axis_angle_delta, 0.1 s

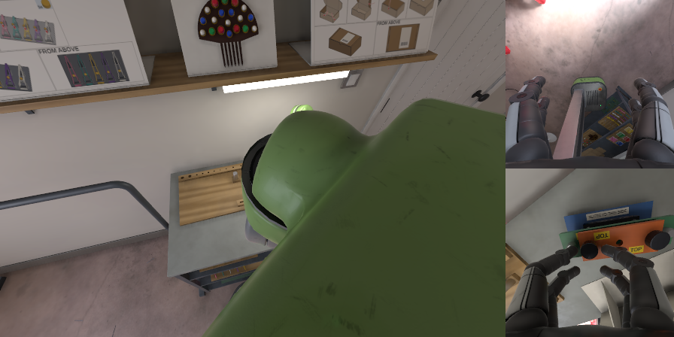R 215 -725 956, 0 0 -100, -96 -27 0, 34, tips 18 -25 147, 18 25 147, -18 24 147, -18 -24 146. L 47 570 1059, 0 0 -100, 100 -9 0, 126, tips 18 74 147, 18 -74 147, -18 -74 147, -18 74 147. Base. Head -60 52. Camera 68 -67 1666, 31 -54 -78, -87 -50 0

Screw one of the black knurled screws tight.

right position: -0.8 -0.4 0.0; rotation: 0.00 0.00 1.00 30.0; gripper: 3.4; thumb: 0.0 0.0 0.0; index: 0.0 0.0 0.0; middle: 0.0 0.0 0.0; ring: 0.0 0.1 0.0
left position: 0.0 0.0 0.0; rotation: -0.81 0.58 0.00 0.1
base: 0.0 0.0 0.0
head: -0.1 0.0
